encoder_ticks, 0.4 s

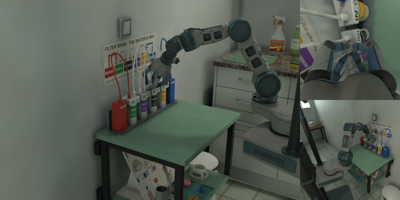R joints 16 -60 23 90 26 36 -117, 682 222 166, 56 4 -83, -64 66 -40, 26, tips 0 -22 158, 23 0 158, 0 22 158, -23 0 157. Torso joints 524. Camera -655 1367 719, 72 -61 -34, -64 -76 1
2234,1365,2314,3077,2343,2452,718,26,0,-22,158,23,0,158,0,22,158,-23,0,157,524

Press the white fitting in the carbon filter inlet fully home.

2233,1370,2318,3073,2337,2457,718,12,0,-18,158,16,0,158,0,14,157,-15,0,157,524
